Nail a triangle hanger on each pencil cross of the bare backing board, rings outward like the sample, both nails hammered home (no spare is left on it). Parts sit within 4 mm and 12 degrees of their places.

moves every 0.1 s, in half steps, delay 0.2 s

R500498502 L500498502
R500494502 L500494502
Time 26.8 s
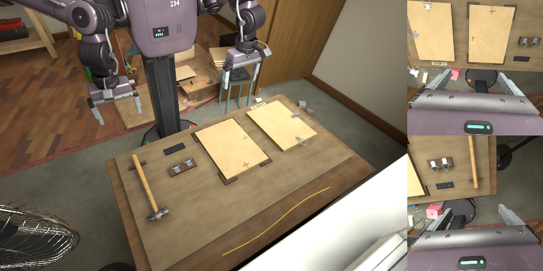C550 R438619372500600500410500455110e373535404 L539611409500600500411500455110e567527478

R500482504e506482496 L500484504e498486496
R500466504e504466496 L500468504e500468496
R500454504e504456496 L500454504e498458496
R500448504e506454498 L500446504e496456498
R500448502e506456498 L500450502e496458498
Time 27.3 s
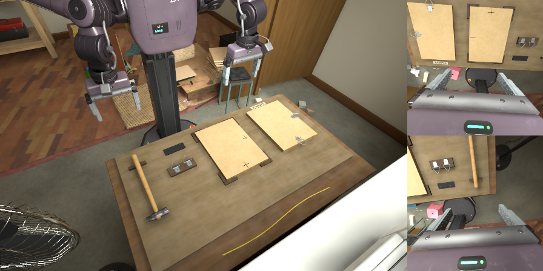C550 R438612372500600500410500455110e373529404 L539604409500600500411500455110e567521478

R500456502e506458498 L502458502e498460496
R500462502e506460496 L502464502e500462494
R500460502e506458496 L500460502e500460496
R500456502e506456498 L500456504e498460496
R500458504e506458498 L500458504e498462496
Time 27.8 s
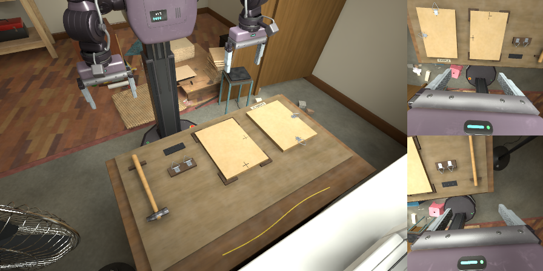C550 R438600371500600500410500455110e373517405 L539592409500600500411500455110e567509478

R500468504e506462494 L500468504e500466494
R500484504e506474492 L500484502e502476492
hold
hold
hold
